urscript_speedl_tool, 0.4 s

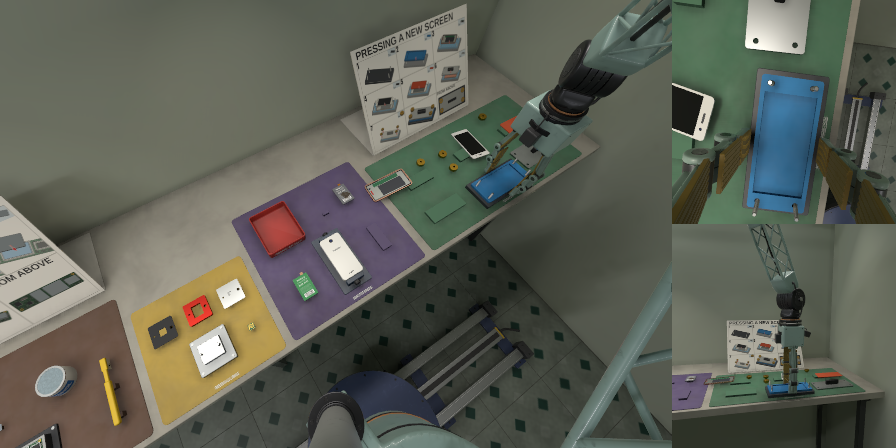R 492 703 523, 0 100 0, 53 0 -85, 87. Base. Camera 742, 0 89 46, 100 0 0

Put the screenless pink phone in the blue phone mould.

speedl(in_tool([-0.001, -0.001, -0.031, 0.00, 0.00, 0.00]), a=5)
rq_move(130)
set_base([0.000, 0.000, 0.000])
